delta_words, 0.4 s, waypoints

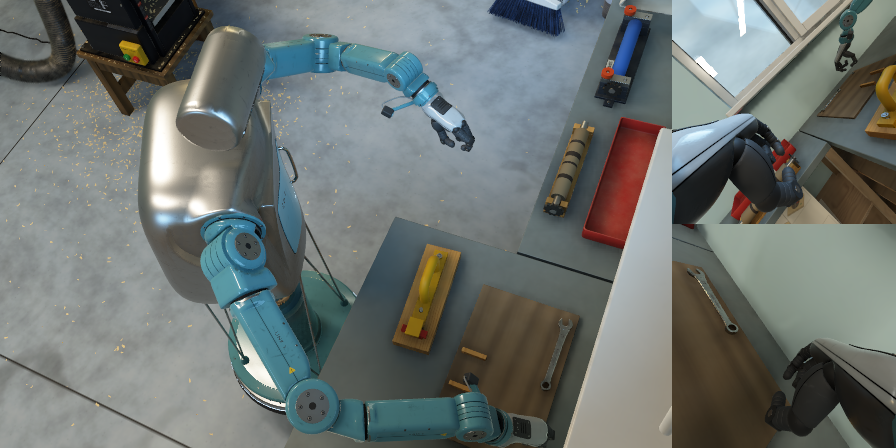R 141 1424 343, -2 100 1, 99 2 -11, 12, tips 18 28 106, 18 66 108, 6 43 74. L 77 1302 978, 27 93 -26, -68 38 63, 12, tips 18 -28 106, 18 -66 108, 6 -44 75. Base. Camera 1473, -14 84 52, 99 16 0

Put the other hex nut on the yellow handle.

R right 7 down 22 near 21 tipright 1 open 1t500500500i500500500m500500500 L right 0 open 1t500500500i500500500m500500500 B500500500
